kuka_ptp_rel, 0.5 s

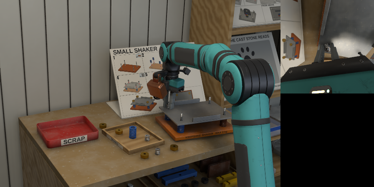R joints 27 15 87 0 78 -121, 734 -338 85, 0 0 -100, -100 -6 0, 20. Camera -315 905 762, 65 -67 -36, -71 -71 3

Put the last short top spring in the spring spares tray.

PTP_REL {A1 0.02, A2 -0.25, A3 -2.20, A4 0.00, A5 2.45, A6 0.00}
GRIP(0.0)
